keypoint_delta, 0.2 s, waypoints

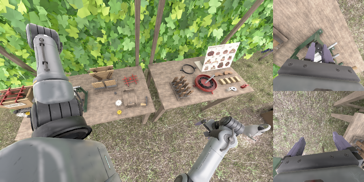R 465 681 75, 0 100 0, -54 0 84, 94. L -538 743 304, 1 100 0, -60 0 -80, 25. Base. Head 57 60. Camera 904, 0 87 50, 100 0 0

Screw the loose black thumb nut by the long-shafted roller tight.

R499500500 L499499501495501494503501506 B500500500 E496499
